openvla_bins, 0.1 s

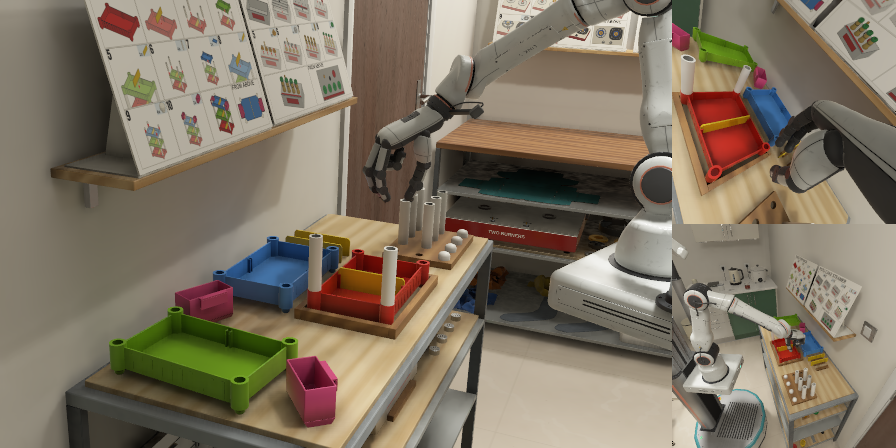R 134 -69 1707, -9 95 31, -97 -2 -22, 35, tips 21 38 177, 34 94 178, 9 95 178, -14 57 93, -30 56 84. Base. Camera 667, 3 -95 -31

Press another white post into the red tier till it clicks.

139 125 144 127 123 126 66 128 128 128 128 128 128 128 128 128 128 128 128 128 128 128 128 128 128
